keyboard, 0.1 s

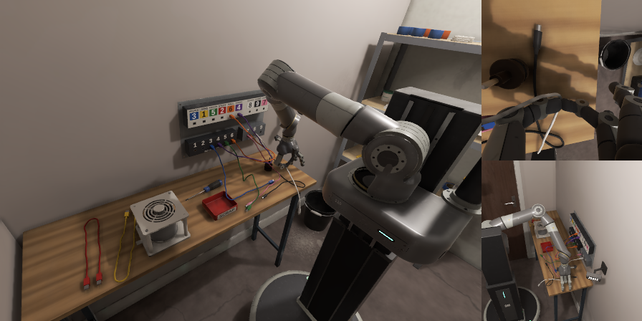R 302 710 1051, 12 99 7, 87 -14 48, 0, tips 0 -12 160, 30 94 176, 0 7 162, -30 94 176. Base. Camera 1562, 4 55 84, 100 -7 0

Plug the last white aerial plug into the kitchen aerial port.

> f2 w9 e1
